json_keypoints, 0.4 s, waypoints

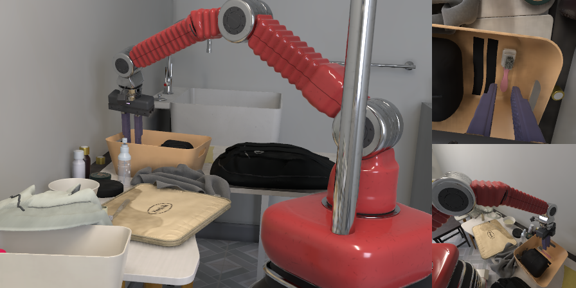R 776 144 87, 24 -20 -95, 82 56 9, 23. Camera -804 1107 498, 76 -62 -21, -62 -78 4
{"arm": {"points": [747.3, 168.5, 201.2, 758.5, 131.9, 85.5, 794.1, 156.3, 89.3]}}

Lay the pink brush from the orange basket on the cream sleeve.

{"arm": {"points": [748.7, 167.9, 198.5, 760.6, 131.4, 82.8, 796.1, 155.7, 86.8]}}
